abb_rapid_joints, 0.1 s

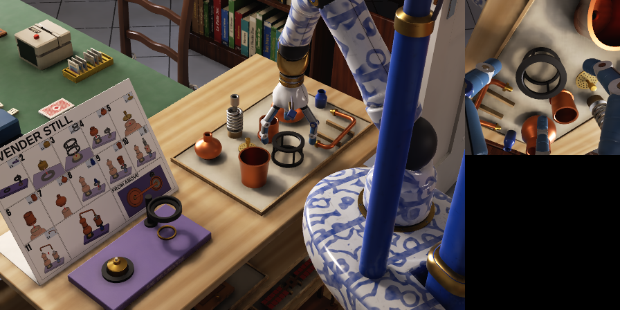R joints -25 33 -27 119 26 35 -51, 459 16 95, 0 1 -100, 87 50 0, 117, tips 0 -67 146, 57 33 147, -58 33 147. Torso joints 528. Base. Camera -781 841 1221, 68 -37 -63, -48 -88 0
MoveAbsJ [-24.8,32.6,-27.3,118.5,26.3,34.8,-50.8], vmax, fine, tool0;
g_MoveTo 117.2;
Set_thumb [0.0,-67.0,146.4];
Set_index [57.2,33.0,146.8];
Set_middle [-57.8,33.4,146.7];
Set_torso [528.3];
Set_base [0.0,0.0,0.0];

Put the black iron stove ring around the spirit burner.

MoveAbsJ [-24.1,33.6,-26.6,118.7,27.2,33.2,-51.3], vmax, fine, tool0;
Set_thumb [0.0,-66.8,146.3];
Set_index [57.6,33.1,146.8];
Set_middle [-57.5,33.3,146.5];
Set_base [0.1,0.1,0.0];
